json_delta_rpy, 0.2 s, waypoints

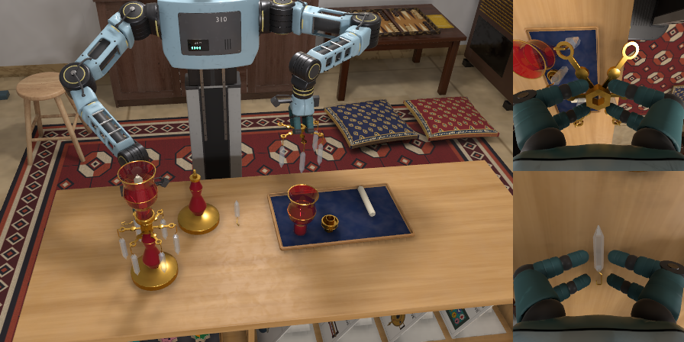R 484 -241 28, 1 0 -100, 98 19 1, 21, tips 19 -19 110, 19 19 109, -19 19 109, -19 -18 109. L 414 251 262, -5 0 -100, -100 -1 5, 21, tips 19 18 109, 19 -19 109, -19 -18 109, -19 18 109. Base. Camera 1660 -7 1118, -78 8 -62, 10 100 1

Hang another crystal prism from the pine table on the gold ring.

{"right": {"position": {"x": 0.7, "y": 0.2, "z": -1.3}, "thumb": {"thumb_x": 0.0, "thumb_y": -0.2, "thumb_z": 0.1}, "index": {"index_x": 0.0, "index_y": -0.1, "index_z": 0.1}, "middle": {"middle_x": 0.0, "middle_y": -0.6, "middle_z": -0.7}}, "left": {"position": {"x": -0.1, "y": 0.0, "z": 0.7}, "rotation": {"roll": 0.0, "pitch": -0.1, "yaw": 0.0}, "grip": 0.06, "thumb": {"thumb_x": 0.0, "thumb_y": -9.1, "thumb_z": -6.1}, "index": {"index_x": 1.0, "index_y": 12.0, "index_z": -6.2}, "middle": {"middle_x": 1.0, "middle_y": 13.1, "middle_z": -9.1}, "ring": {"ring_x": 1.0, "ring_y": -11.9, "ring_z": -8.0}}, "base": {"forward": -0.1, "left": 0.1, "turn_left": 0.0}}
